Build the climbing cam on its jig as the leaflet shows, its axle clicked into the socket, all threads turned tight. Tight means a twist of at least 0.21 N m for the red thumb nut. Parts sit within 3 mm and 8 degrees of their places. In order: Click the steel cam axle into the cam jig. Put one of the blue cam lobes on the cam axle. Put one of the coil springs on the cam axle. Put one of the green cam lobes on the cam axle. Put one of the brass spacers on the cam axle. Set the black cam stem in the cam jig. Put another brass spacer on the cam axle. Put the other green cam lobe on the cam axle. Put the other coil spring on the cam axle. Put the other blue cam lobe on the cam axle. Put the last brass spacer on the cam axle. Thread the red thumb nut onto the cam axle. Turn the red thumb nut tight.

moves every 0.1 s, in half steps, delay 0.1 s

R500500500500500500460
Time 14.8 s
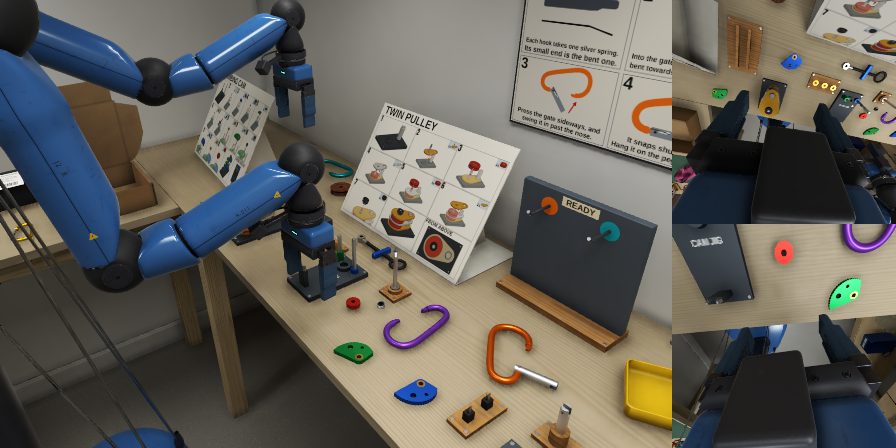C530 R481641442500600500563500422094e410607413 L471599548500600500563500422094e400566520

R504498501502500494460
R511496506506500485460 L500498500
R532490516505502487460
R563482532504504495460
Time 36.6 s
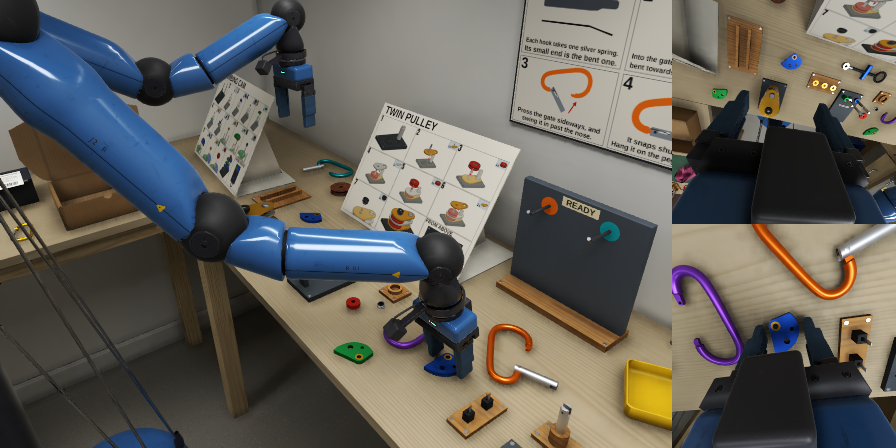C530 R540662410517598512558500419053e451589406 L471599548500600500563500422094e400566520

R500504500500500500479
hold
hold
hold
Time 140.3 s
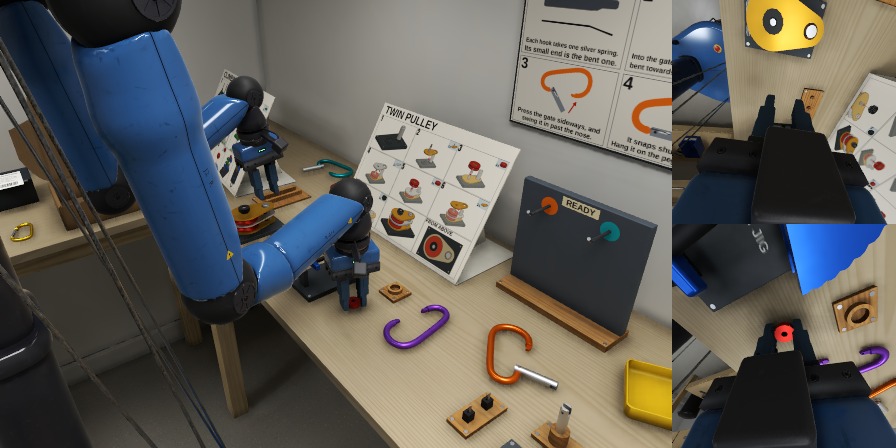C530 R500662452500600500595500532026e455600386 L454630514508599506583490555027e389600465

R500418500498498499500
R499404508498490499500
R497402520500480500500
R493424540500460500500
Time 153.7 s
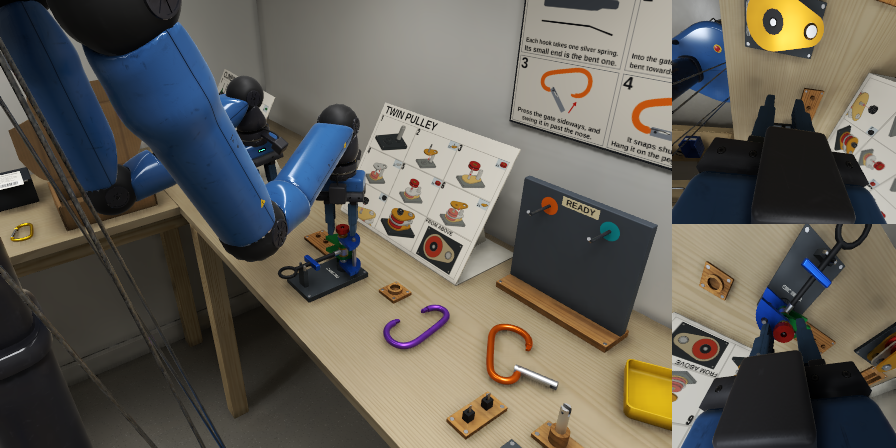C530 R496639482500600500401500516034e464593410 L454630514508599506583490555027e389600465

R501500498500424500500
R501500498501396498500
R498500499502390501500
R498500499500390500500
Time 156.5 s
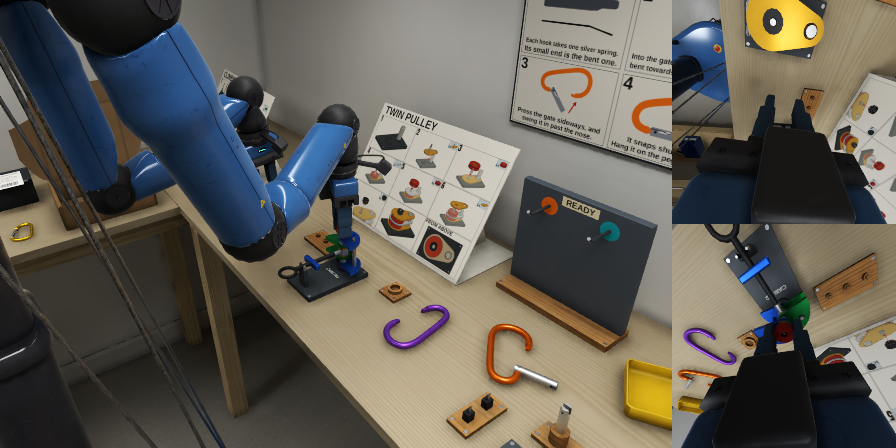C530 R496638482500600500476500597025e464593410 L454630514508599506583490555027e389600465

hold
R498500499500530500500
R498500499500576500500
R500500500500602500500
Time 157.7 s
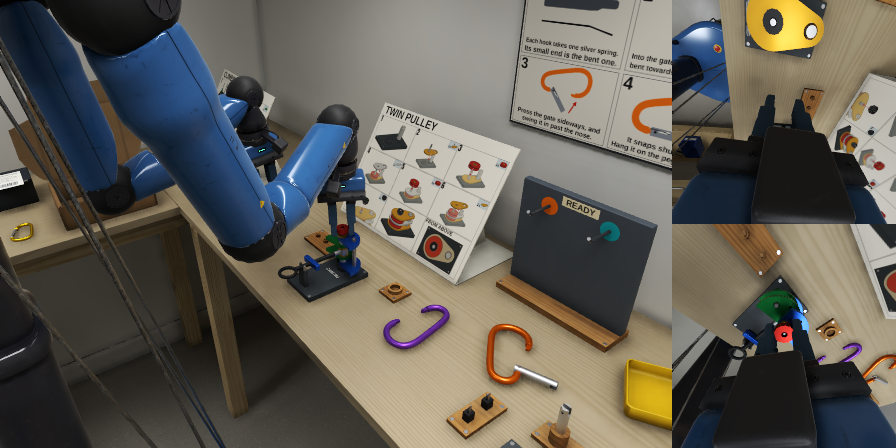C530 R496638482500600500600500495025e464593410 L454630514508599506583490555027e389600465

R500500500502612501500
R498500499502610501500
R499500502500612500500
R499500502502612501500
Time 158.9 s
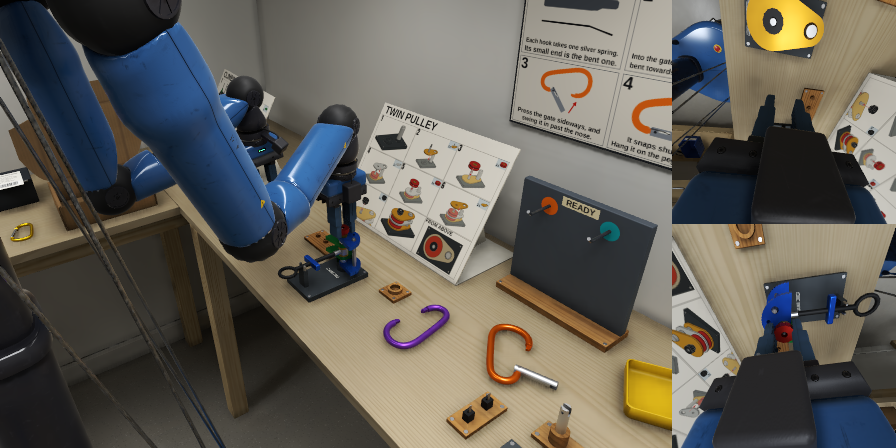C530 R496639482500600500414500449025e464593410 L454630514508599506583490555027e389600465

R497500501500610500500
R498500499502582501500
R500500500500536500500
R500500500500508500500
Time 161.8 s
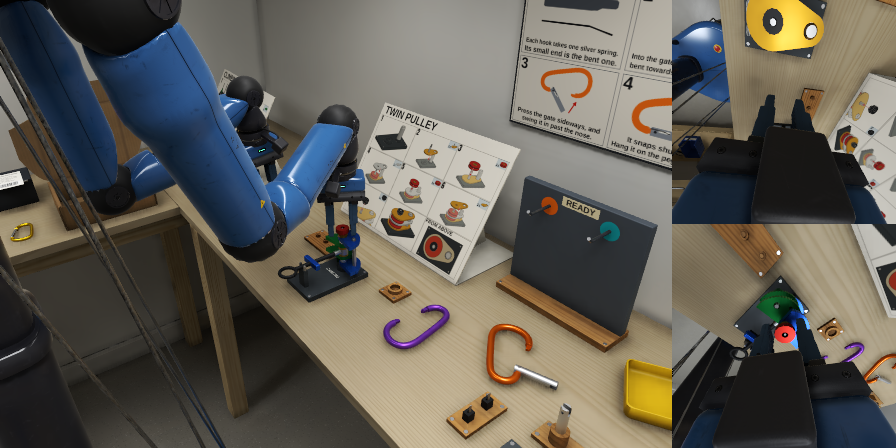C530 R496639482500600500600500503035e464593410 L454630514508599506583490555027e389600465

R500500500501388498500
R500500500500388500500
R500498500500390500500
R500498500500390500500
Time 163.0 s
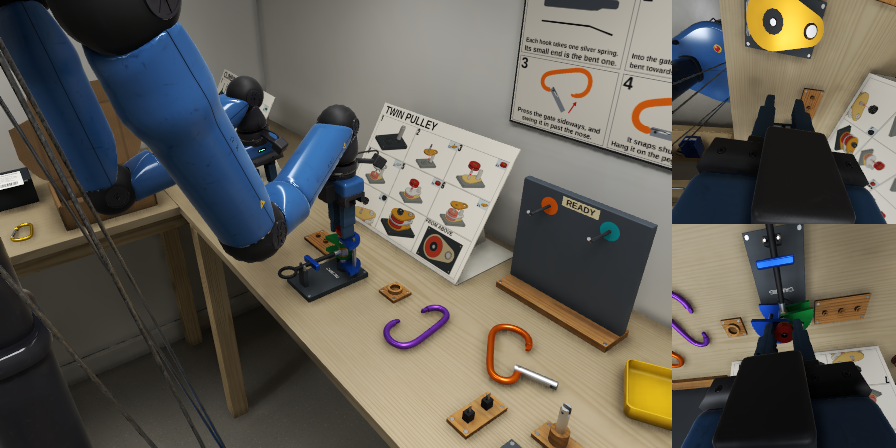C530 R496639482500600500441500581025e464593410 L454630514508599506583490555027e389600465

hold
R500500500500530500500
R500500500500576500500
R500500500500602500500
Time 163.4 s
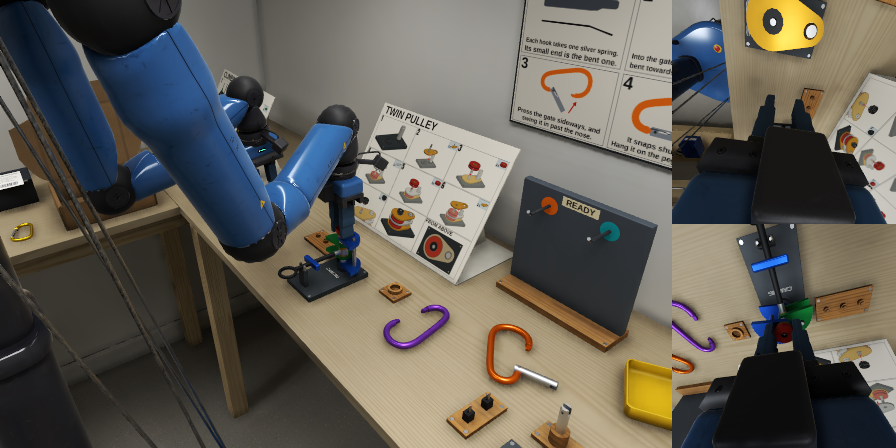C530 R496639482500600500449500586025e464593410 L454630514508599506583490555027e389600465

R500500500500608500500
R500500500500610500500
R500500500500610500500
R500500500500612500500
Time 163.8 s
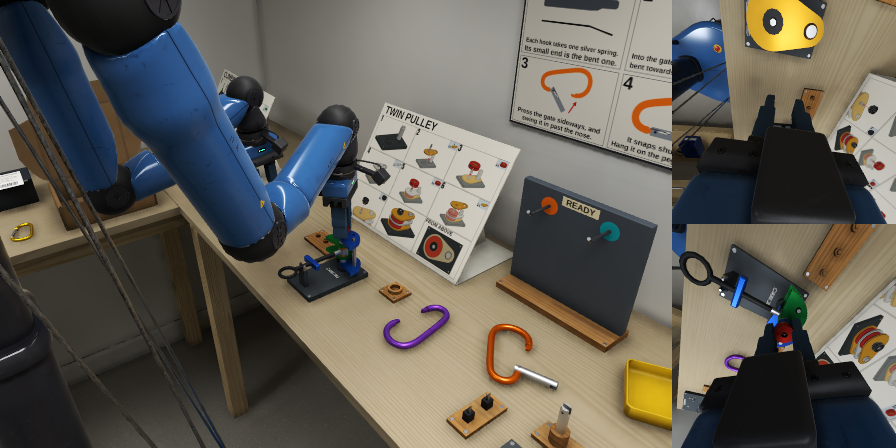C530 R496639482500600500536500593025e464593410 L454630514508599506583490555027e389600465

R500500500500612500500
R500500500502610501500
R500500500502610501500
R500500500500612500500
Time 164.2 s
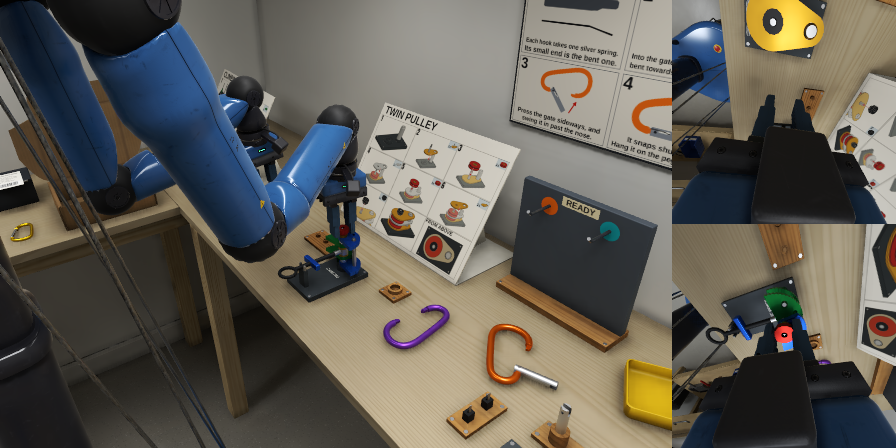C530 R496639482500600500594500535025e464593410 L454630514508599506583490555027e389600465

R498500499500612500500
R498500499502610501500
R498500499502610501500
R498500499502612501500
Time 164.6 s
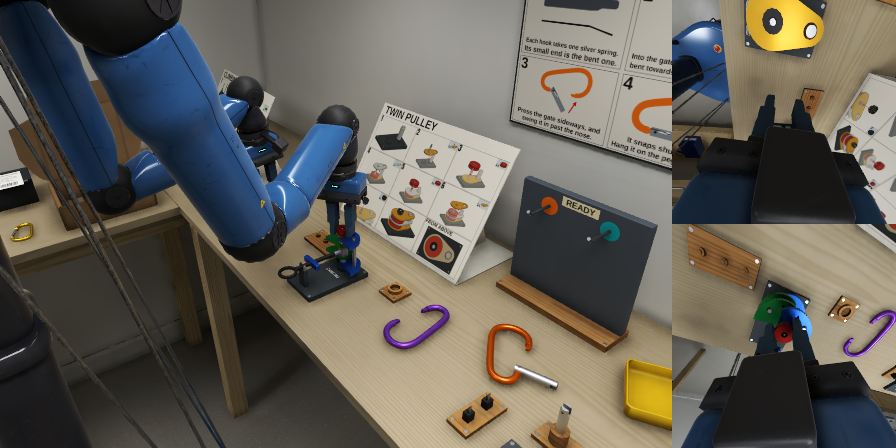C530 R496639482500600500593500462025e464593410 L454630514508599506583490555027e389600465

R498500499502610501500
R498500499502610501500
R498500499502610501500
R498500499502612501500
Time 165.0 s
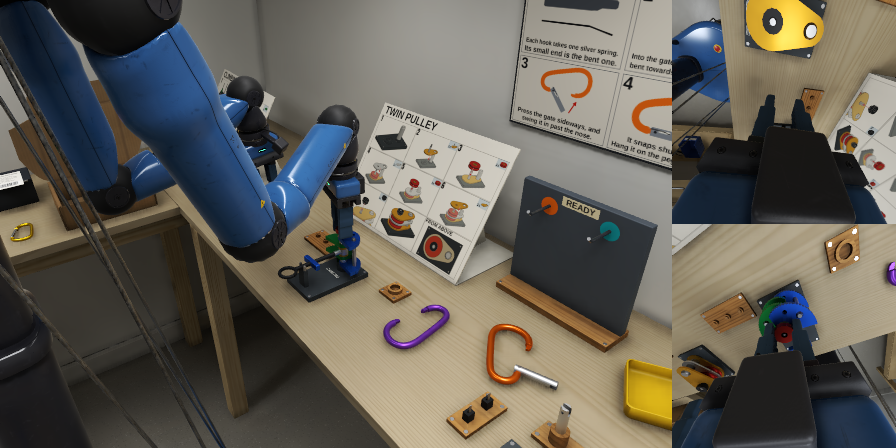C530 R496639482500600500533500406025e464593410 L454630514508599506583490555027e389600465

R497500501502612501500
R497500501502610501500
R497500501502610501500
R497500501502610501500
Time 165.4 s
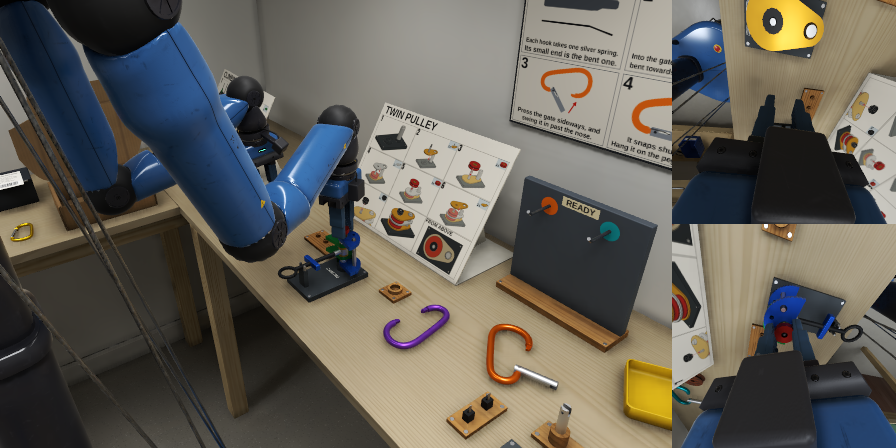C530 R496639482500600499451500413025e464593410 L454630514508599506583490555027e389600465

R497500501502610501500
R499500502502610501500
R499500502500610500500
R499500502500582500500
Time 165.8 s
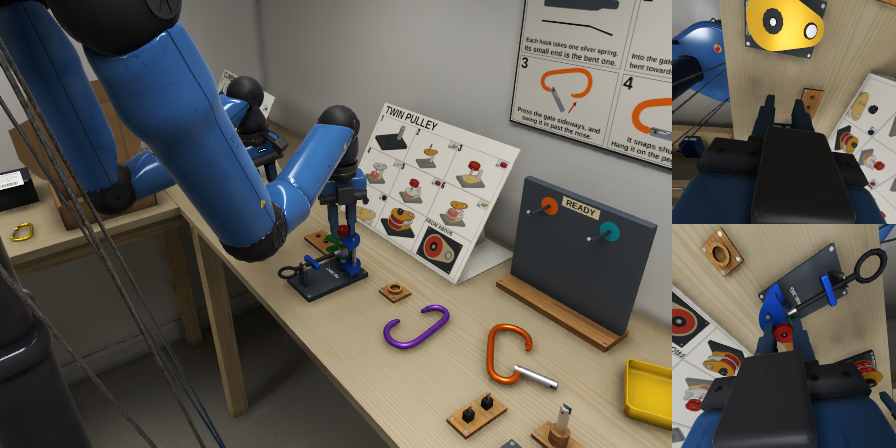C530 R496639482500600499401500489025e464593410 L454630514508599506583490555027e389600465

R499500502502536501500
hold
hold
R499500502500500500510
hold
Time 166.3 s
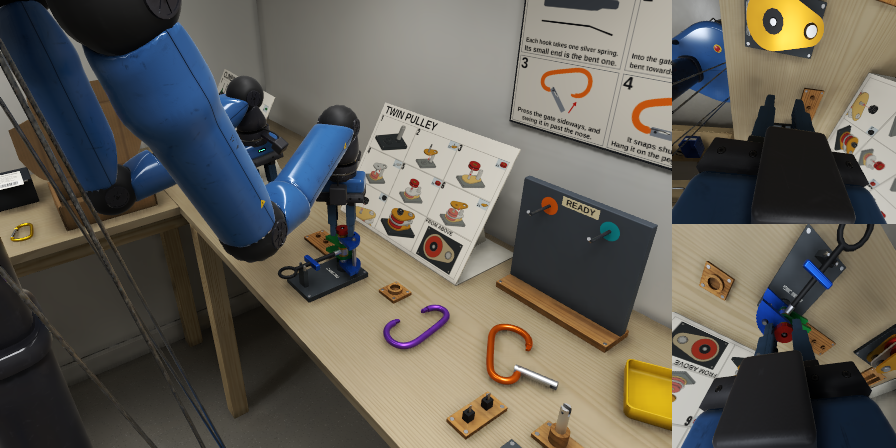C530 R496639482500600499401500515025e464593410 L454630514508599506583490555027e389600465

hold
hold
hold
hold
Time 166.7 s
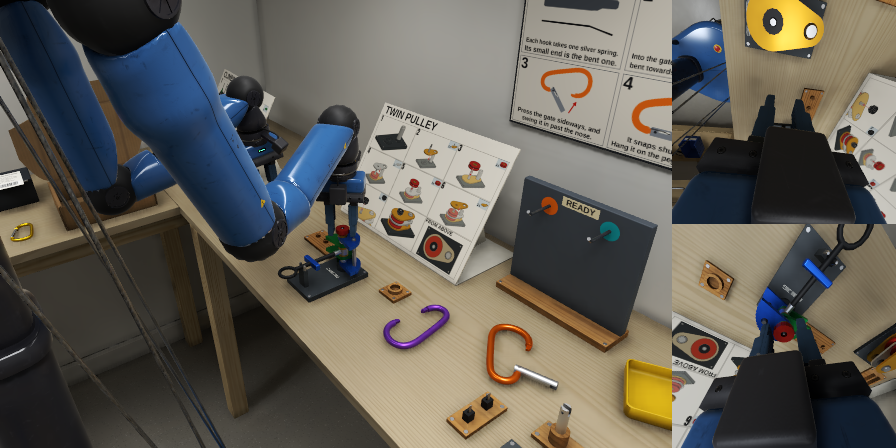C530 R496639482500600500401500515035e464593410 L454630514508599506583490555027e389600465

R499500497500490500500
R499500497501450498500
R500500500501408498500
R500498500500392500500
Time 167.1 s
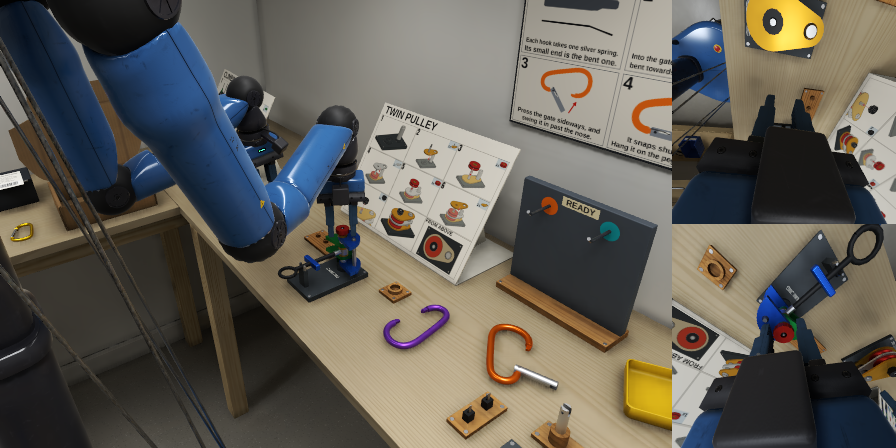C530 R496639482500600500401500489035e464593410 L454630514508599506583490555027e389600465

R500498500500390500500
R500500500500390500500
R500500500500390500500
R500500500500390500500
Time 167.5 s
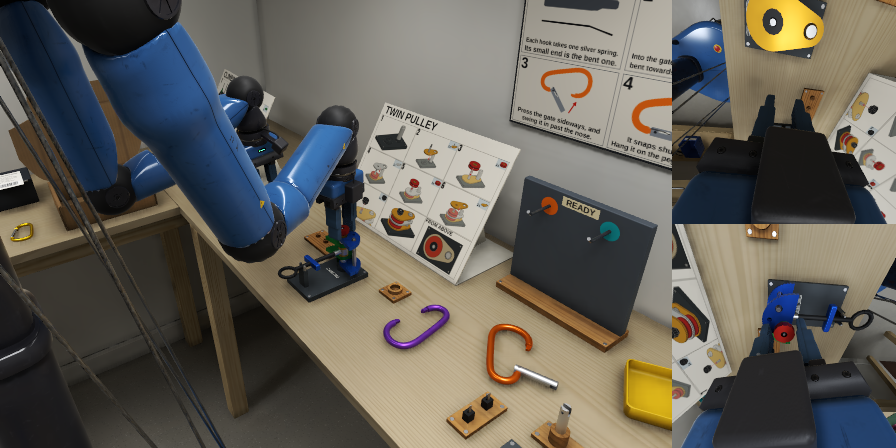C530 R496639482500600500442500418035e464593410 L454630514508599506583490555027e389600465

R500498500500390500500
R500498500500388500500
R500500500500388500500
R500500500500390500500
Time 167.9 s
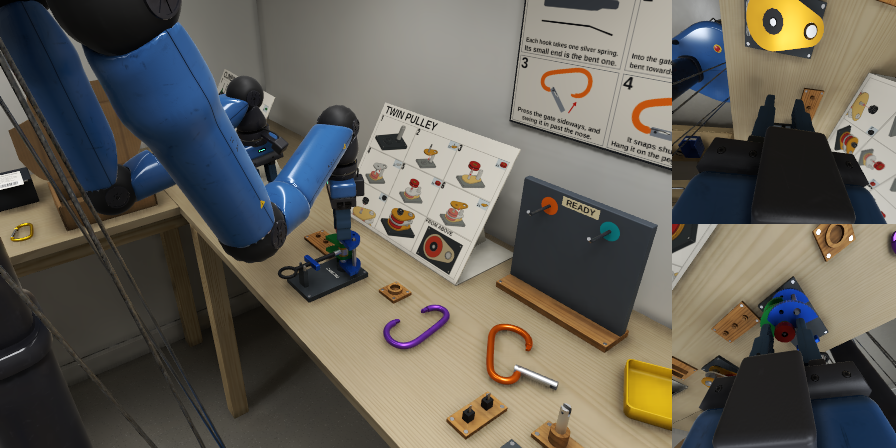C530 R496639482500600500513500401035e464593410 L454630514508599506583490555027e389600465

R500500500500390500500
R500500500500390500500
R501500498501390498500
R501498498501388498500
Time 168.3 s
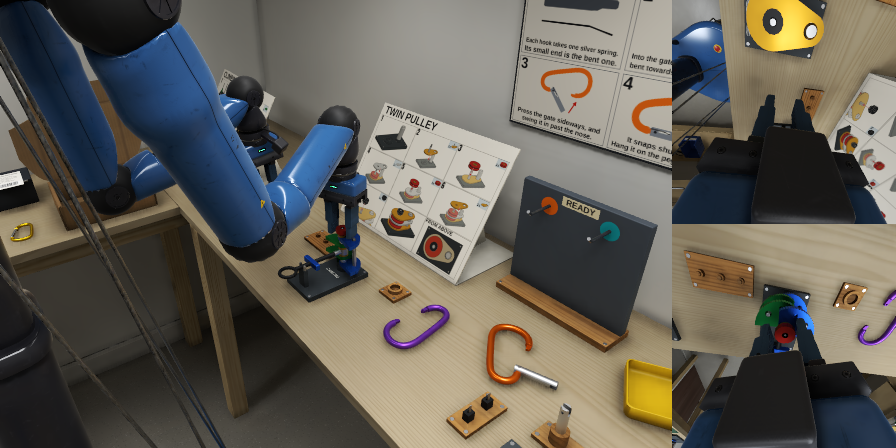C530 R496639482499600500582500443035e464593410 L454630514508599506583490555027e389600465

R498498499500388500500
R497500501500390500500
R500500500501390498500
R500500500501390498500
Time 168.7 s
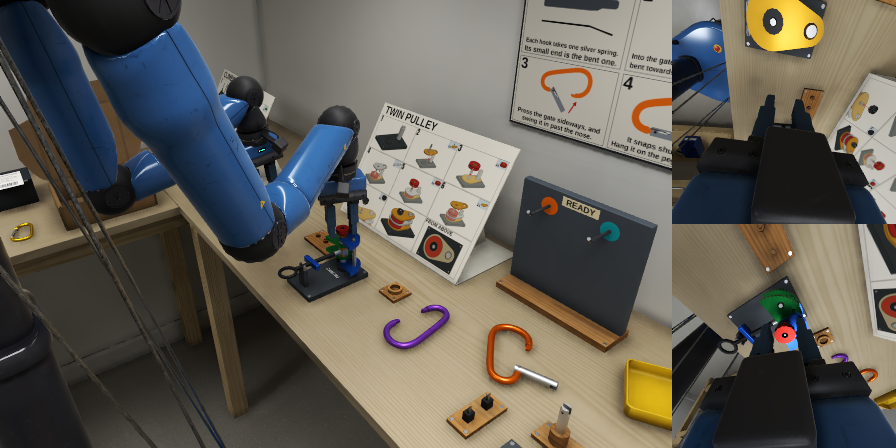C530 R496639482500600500594500534035e464593410 L454630514508599506583490555027e389600465

R500500500498390499500
R500500500498390499500
R500498500500388500500
R499500497500388500500
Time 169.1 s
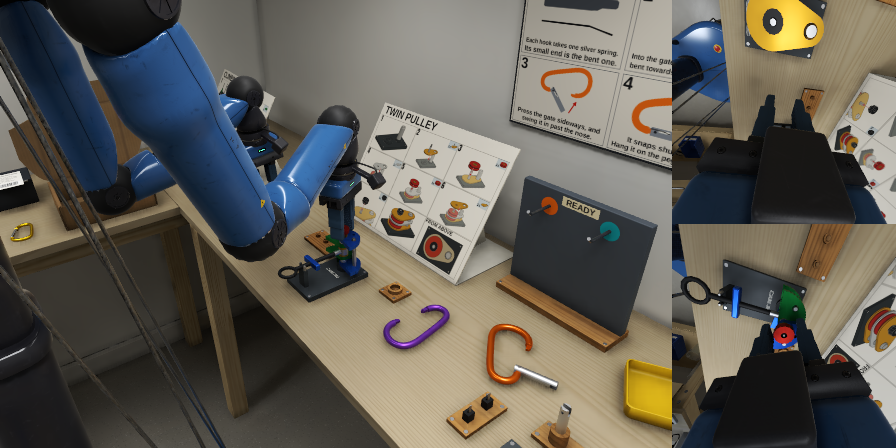C530 R496639482500600500537500593035e464593410 L454630514508599506583490555027e389600465

R501500498500390500500
R500500500500390500500
R500498500502400501465
R500498500502440501500
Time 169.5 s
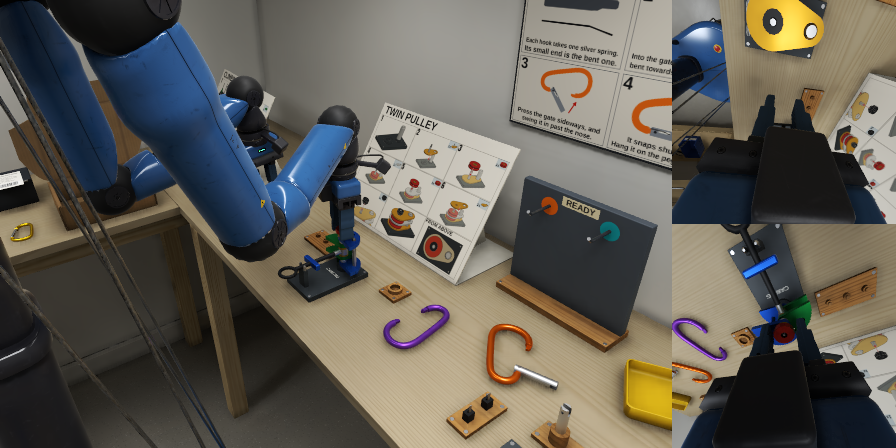C530 R496639482500600499455500589035e464593410 L454630514508599506583490555027e389600465

R500500500
hold
hold
hold
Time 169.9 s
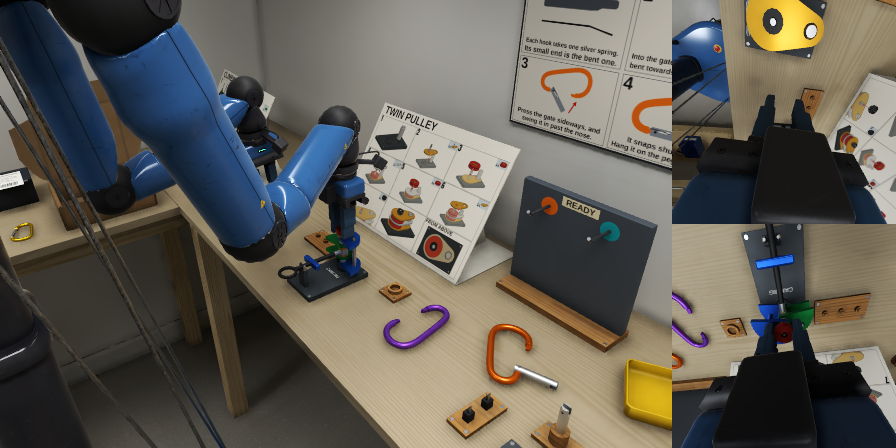C530 R496639482499600500441500581025e464593410 L454630514508599506583490555027e389600465

R498500499501510498500
R498500499500552500500
R498500499500592500500
R498500499500608500500
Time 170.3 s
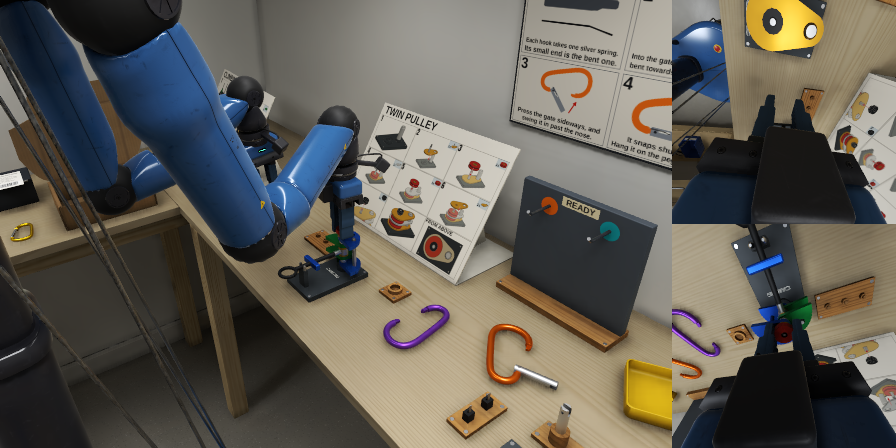C530 R496639482500600500465500594025e464593410 L454630514508599506583490555027e389600465

R498500499499608502500
R498500499499610502500
R498500499499610502500
R497500501499610502500
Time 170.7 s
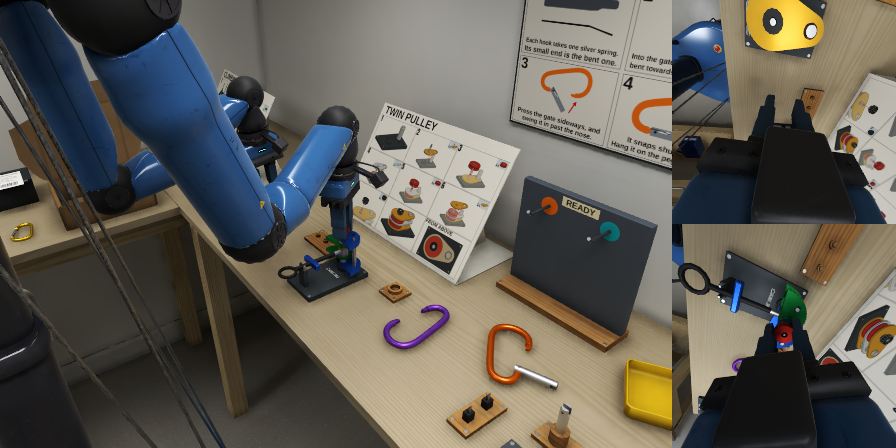C530 R496639482500600500546500589025e464593410 L454630514508599506583490555027e389600465

R497500501499610502500
R498500499501610503500
R498500499501610503500
R499500502499610502500
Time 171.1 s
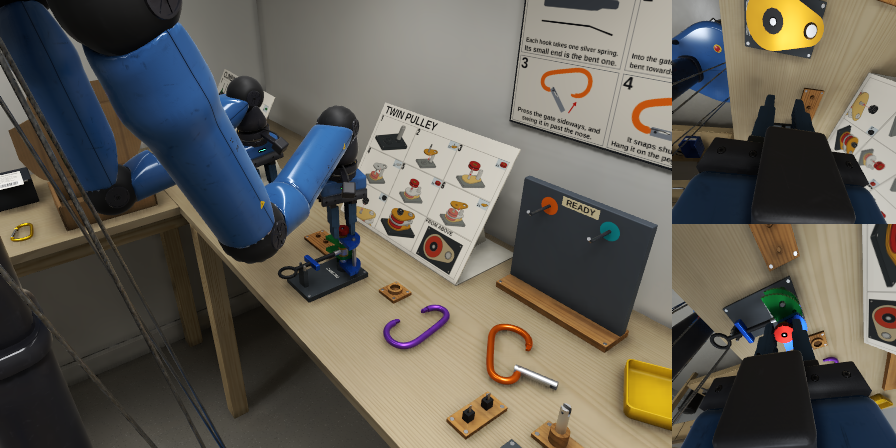C530 R496639482500600500597500526025e464593410 L454630514508599506583490555027e389600465

R499500502499610502500
R498500499502610501500
R500500500502610501500
R499500502501610503500
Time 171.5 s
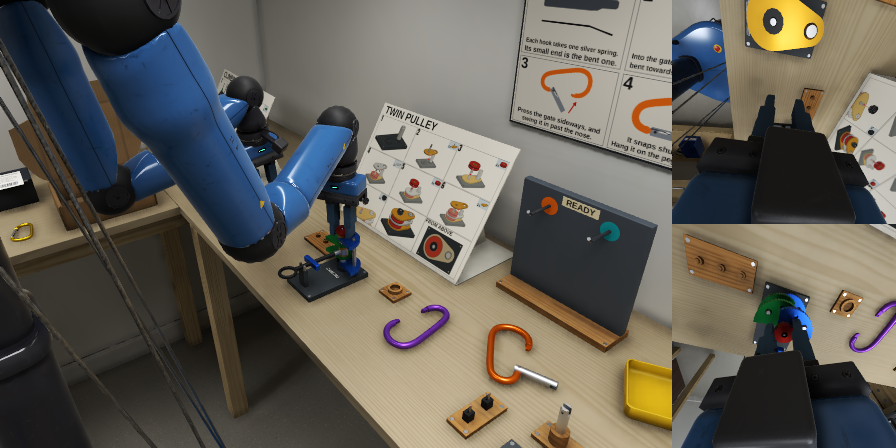C530 R496639482500600500589499454025e464593410 L454630514508599506583490555027e389600465

R499500502502612501500
R499500502502612501500
R500500500502610501500
R500500500502610501500
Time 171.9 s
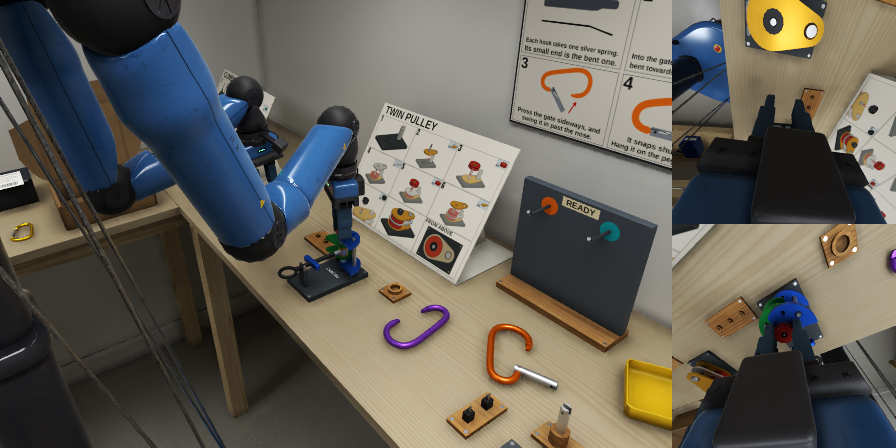C530 R496639482500600499525499403025e464593410 L454630514508599506583490555027e389600465

R499500502502610501500
R499500502502610501500
R500500500502606501500
R500500500502594501500
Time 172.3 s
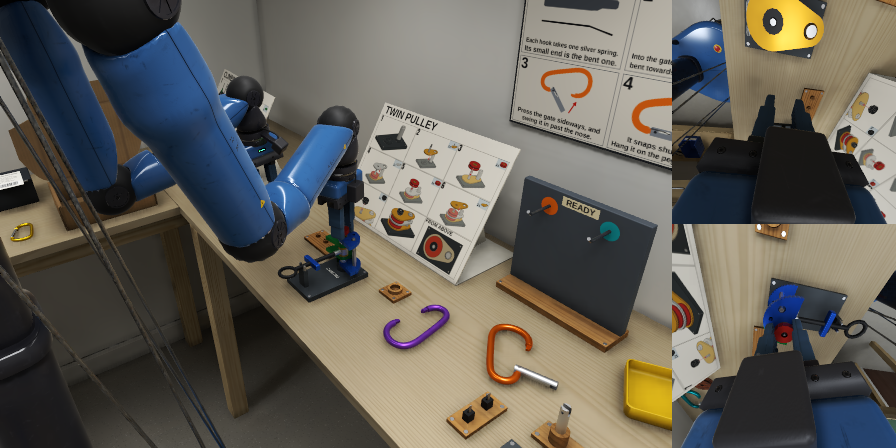C530 R496639482500600499444500417025e464593410 L454630514508599506583490555027e389600465

R500500500500582500500
R500500500500572500500
R498500499500562500500
R498500499500542500500
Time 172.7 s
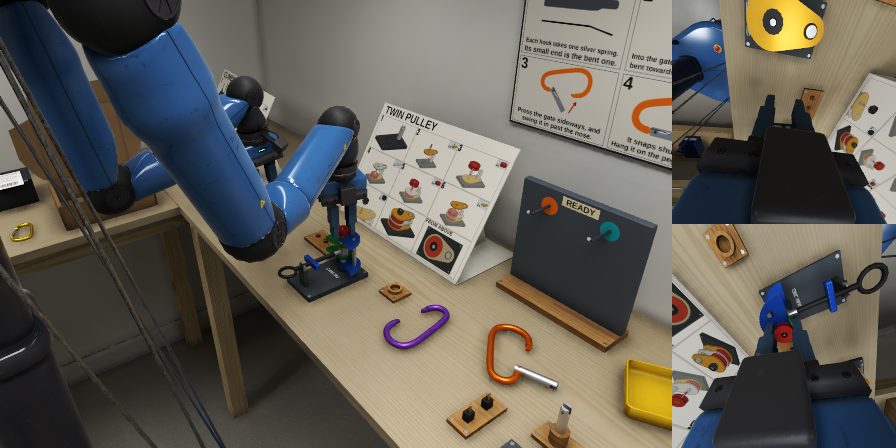C530 R496639482500600500404500472025e464593410 L454630514508599506583490555027e389600465

R500500500500526500500
R500500500500520500500
R498500499500518500500
R498500499500518500500
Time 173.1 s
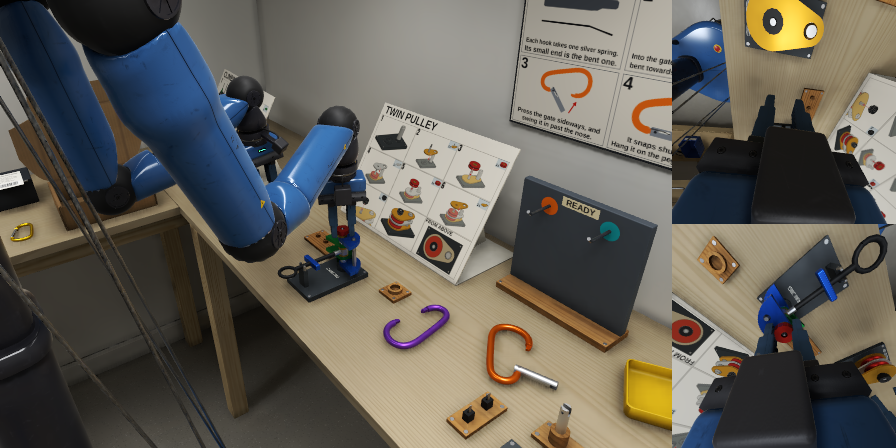C530 R496639482500600500400500491025e464593410 L454630514508599506583490555027e389600465

R500500500500520500500
R500500500500528500500
R498500499500532500500
R498500499500522500500
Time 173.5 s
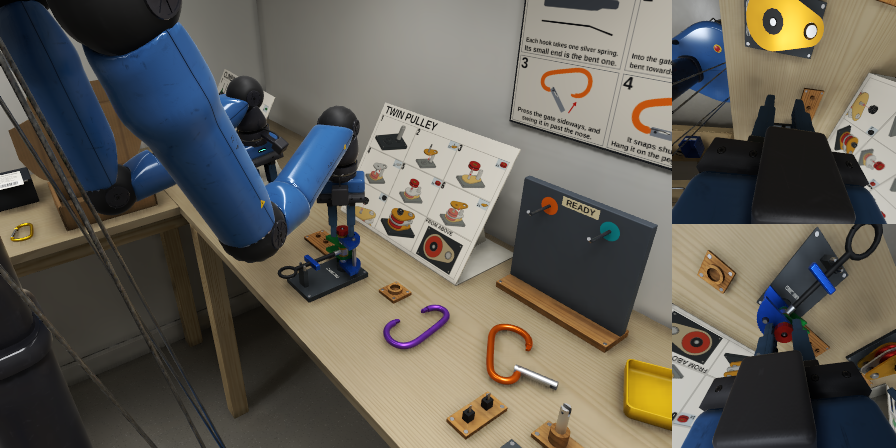C530 R496639482500600500400500507025e464593410 L454630514508599506583490555027e389600465

hold
hold
R498500499500504500514
hold
hold
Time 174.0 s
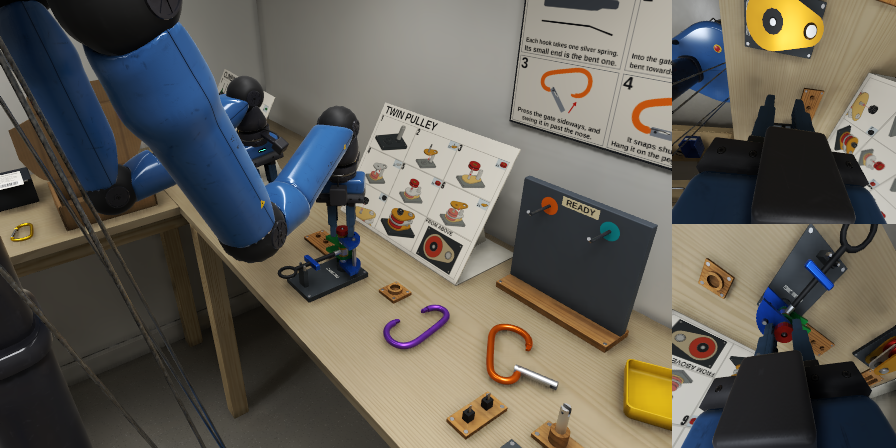C530 R496639482500600500401500513025e464593410 L454630514508599506583490555027e389600465

hold
hold
hold
R502494501
R502478501
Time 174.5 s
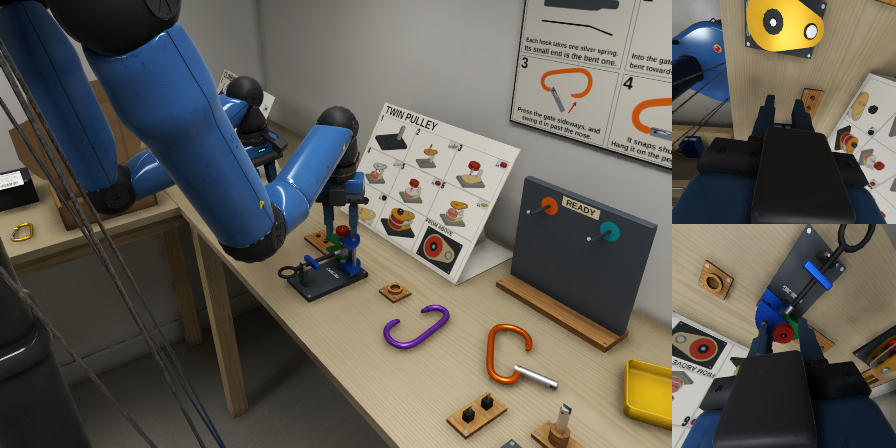C530 R496639482500600500401500514039e464593410 L454630514508599506583490555027e389600465

R504460495502498501521
R519450473503494497500
R536448445507488494500
R548458424510484491500
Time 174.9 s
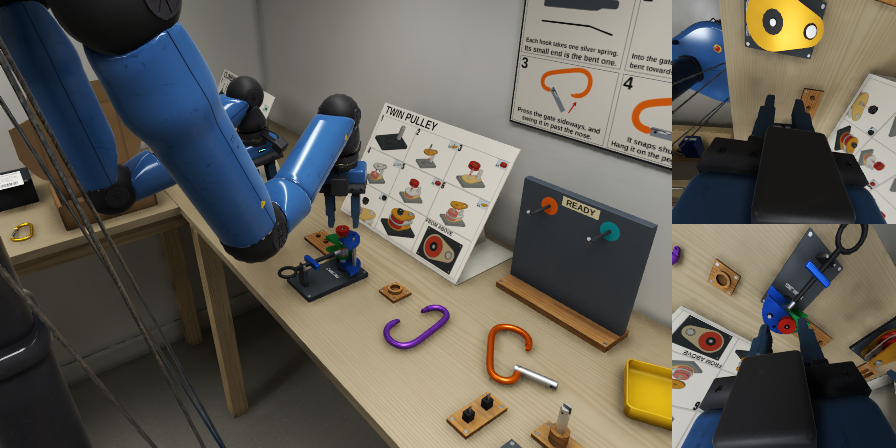C530 R498632480501600501401501512039e464593409 L454630514508599506583490555027e389600465

R556470414511482489500
R558476413509482488500
R553478422506484489500
R539484442505488491500
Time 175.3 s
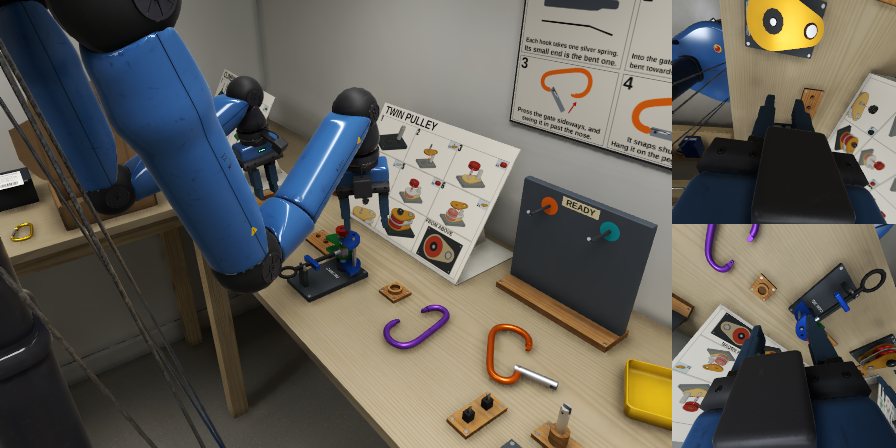C530 R509624462508599510400508500060e463597396 L454630514508599506583490555027e389600465

R525490462502492494500
R511496483
R504500495
hold
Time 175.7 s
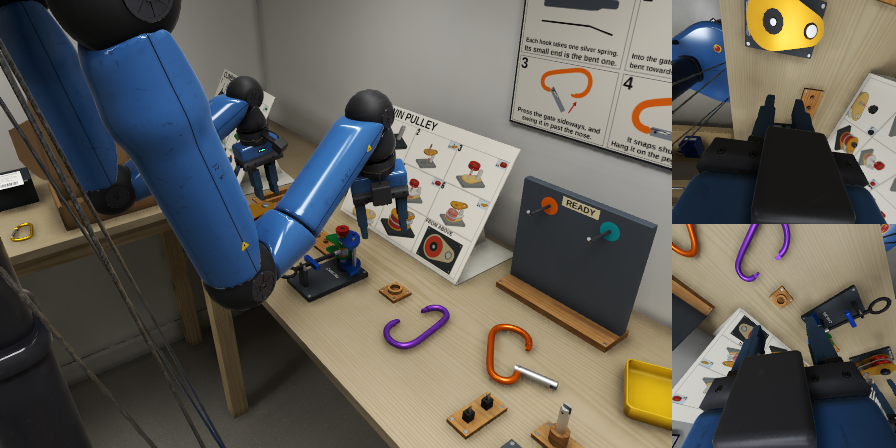C530 R515622453511599513401512493060e462599391 L454630514508599506583490555027e389600465

hold
hold
hold
hold
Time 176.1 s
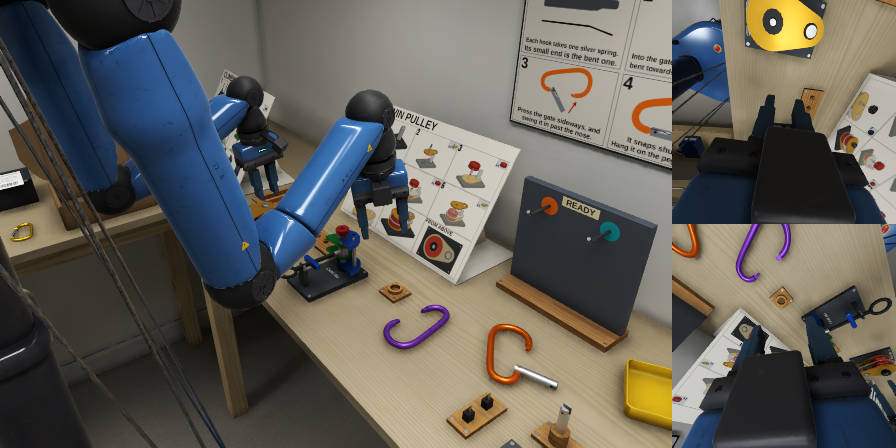C530 R515622453511599513401512493060e462599391 L454630514508599506583490555027e389600465

hold
hold
hold
hold
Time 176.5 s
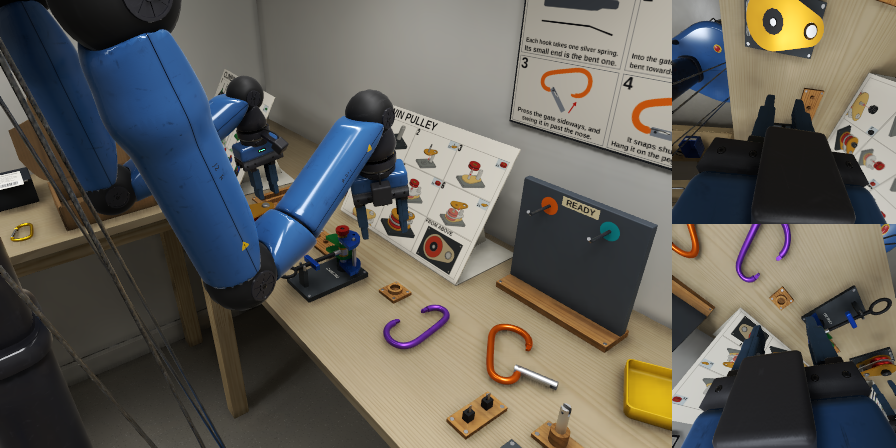C530 R515622453511599513401512493060e462599391 L454630514508599506583490555027e389600465

done
